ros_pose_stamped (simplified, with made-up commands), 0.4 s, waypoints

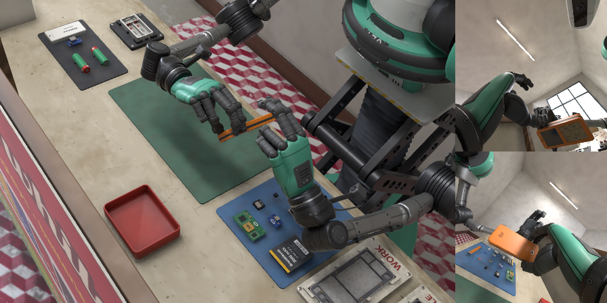R 476 -20 143, -4 81 -59, -8 59 81, 45, tips 15 17 124, 24 76 126, 6 76 125, -10 42 56, -22 42 51. L 453 49 211, 0 -100 0, -1 0 -100, 70, tips 15 -4 124, 23 -89 126, 6 -89 125, -10 -40 66, -21 -39 60. Base. Camera 926 532 886, -42 -51 -75, -81 59 5
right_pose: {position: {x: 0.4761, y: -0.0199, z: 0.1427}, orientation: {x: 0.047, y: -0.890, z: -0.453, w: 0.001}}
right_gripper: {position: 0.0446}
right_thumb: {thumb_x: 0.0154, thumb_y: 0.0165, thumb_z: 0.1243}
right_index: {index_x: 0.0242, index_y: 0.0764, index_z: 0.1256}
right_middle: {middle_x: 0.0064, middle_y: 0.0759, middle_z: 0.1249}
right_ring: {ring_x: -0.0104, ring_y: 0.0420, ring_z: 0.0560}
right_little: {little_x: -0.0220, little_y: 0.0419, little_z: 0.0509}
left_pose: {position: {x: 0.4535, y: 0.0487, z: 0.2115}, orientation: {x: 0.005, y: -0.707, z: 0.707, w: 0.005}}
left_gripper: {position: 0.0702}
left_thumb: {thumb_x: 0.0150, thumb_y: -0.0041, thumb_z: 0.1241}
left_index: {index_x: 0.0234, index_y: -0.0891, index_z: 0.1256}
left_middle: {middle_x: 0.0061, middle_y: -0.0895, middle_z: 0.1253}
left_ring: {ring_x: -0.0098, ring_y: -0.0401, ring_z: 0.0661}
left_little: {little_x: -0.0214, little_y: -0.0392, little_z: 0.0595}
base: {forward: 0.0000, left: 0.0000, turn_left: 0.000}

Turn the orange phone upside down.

right_pose: {position: {x: 0.4858, y: -0.0114, z: 0.1765}, orientation: {x: 0.027, y: -0.810, z: -0.586, w: 0.000}}
right_gripper: {position: 0.0300}
right_thumb: {thumb_x: 0.0169, thumb_y: 0.0338, thumb_z: 0.1213}
right_index: {index_x: 0.0233, index_y: 0.0674, index_z: 0.1243}
right_middle: {middle_x: 0.0061, middle_y: 0.0670, middle_z: 0.1228}
right_ring: {ring_x: -0.0106, ring_y: 0.0422, ring_z: 0.0558}
right_little: {little_x: -0.0213, little_y: 0.0411, little_z: 0.0515}
left_pose: {position: {x: 0.4536, y: 0.0491, z: 0.2117}, orientation: {x: 0.005, y: -0.707, z: 0.707, w: 0.005}}
left_gripper: {position: 0.0699}
left_thumb: {thumb_x: 0.0150, thumb_y: -0.0044, thumb_z: 0.1241}
left_index: {index_x: 0.0236, index_y: -0.0896, index_z: 0.1256}
left_middle: {middle_x: 0.0061, middle_y: -0.0893, middle_z: 0.1253}
left_ring: {ring_x: -0.0103, ring_y: -0.0401, ring_z: 0.0665}
left_little: {little_x: -0.0214, little_y: -0.0393, little_z: 0.0596}
base: {forward: 0.0000, left: 0.0001, turn_left: 0.000}
